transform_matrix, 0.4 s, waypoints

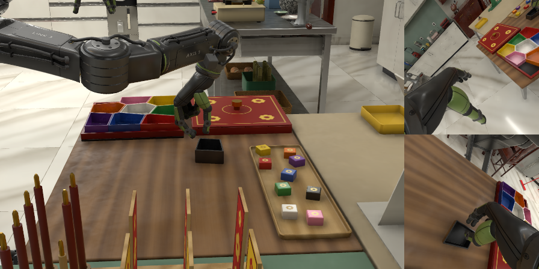R 493 -388 70, 19 -17 -97, -75 61 -26, 16, tips 15 31 124, 24 62 126, 7 62 125, -10 40 66, -22 39 59. L 500 274 275, 0 0 -100, -82 57 0, 96, tips 15 12 123, 21 -106 124, 4 -106 125, -13 -107 122, -28 -104 102. Base. Camera -78 -1327 495, 49 79 -37, 85 -53 -1
right matrix: -0.634 -0.749 0.193 0.493 -0.773 0.611 -0.171 -0.388 0.010 -0.257 -0.966 0.070; gripper: 0.016; thumb: 0.015 0.031 0.124; index: 0.024 0.062 0.126; middle: 0.007 0.062 0.125; ring: -0.010 0.040 0.066; little: -0.022 0.039 0.059
left matrix: -0.565 -0.825 0.005 0.500 -0.825 0.565 0.003 0.274 -0.005 -0.002 -1.000 0.275; gripper: 0.096; thumb: 0.015 0.012 0.123; index: 0.021 -0.106 0.124; middle: 0.004 -0.106 0.125; ring: -0.013 -0.107 0.122; little: -0.028 -0.104 0.102
base: 0.000 0.000 0.000

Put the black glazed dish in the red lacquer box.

right matrix: -0.634 -0.745 0.207 0.491 -0.773 0.608 -0.182 -0.383 0.009 -0.276 -0.961 0.033; ring: -0.010 0.040 0.065; little: -0.021 0.039 0.060
left matrix: -0.565 -0.825 0.005 0.500 -0.825 0.565 0.002 0.274 -0.004 -0.003 -1.000 0.275
